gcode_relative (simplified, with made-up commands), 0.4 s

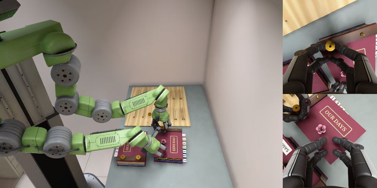R 405 422 67, 3 58 -82, 100 -5 0, 12, tips 18 -14 146, 18 14 147, -18 15 147, -18 -14 147. L 317 533 64, 0 0 -100, 96 28 0, 19, tips 19 18 146, 18 -17 147, -18 -7 143, -18 7 144. Base. Camera 864 -87 904, -61 55 -57, 70 71 -7

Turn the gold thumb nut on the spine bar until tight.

T1 G91 G1 X0.0 Y0.0 Z0.0 A0.0 B0.0 C0.0 S12.1
T1 M100 (middle) 0.0 -1.3 -0.8
T1 M100 (ring) 0.0 -1.3 0.1
T2 G91 G1 X-14.0 Y3.0 Z-0.4 A-0.1 B-0.3 C-47.4 S3.6
T2 M100 (thumb) -0.4 0.4 0.5
T2 M100 (index) 0.0 -0.9 -0.3
T2 M100 (middle) 0.0 -0.1 0.2
T2 M100 (ring) 0.0 -0.4 0.1
